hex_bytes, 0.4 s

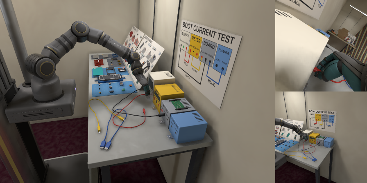R 63 491 852, 28 96 -2, 18 -8 -98, 7, tips 12 30 104, 17 49 105, 4 50 105. Base. Camera 541, 1 49 87, 100 -2 0

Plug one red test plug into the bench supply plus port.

82C7F28117D97EF879FFF82F9177377F873D7927FE7A67CE800800800
